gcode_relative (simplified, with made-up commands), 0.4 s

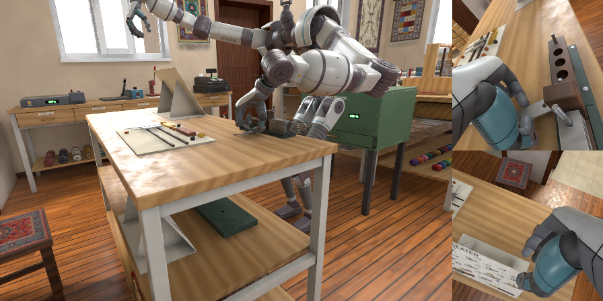R 854 -382 1299, -52 19 -84, 86 11 -50, 30, tips 21 33 153, 30 83 154, 6 83 154. L 662 490 830, 0 0 -100, -45 89 0, 8, tips 24 -37 133, 27 -75 135, 9 -54 85. Camera 1108 1272 1034, -39 -88 -29, -91 42 -4

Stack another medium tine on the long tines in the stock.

T1 G91 G1 X0.0 Y0.0 Z0.0 A0.0 B0.0 C0.0 S29.4
T2 G91 G1 X-0.4 Y0.1 Z73.7 A0.0 B0.0 C0.0 S0.0
T2 M100 (middle) 0.0 -0.1 -4.7
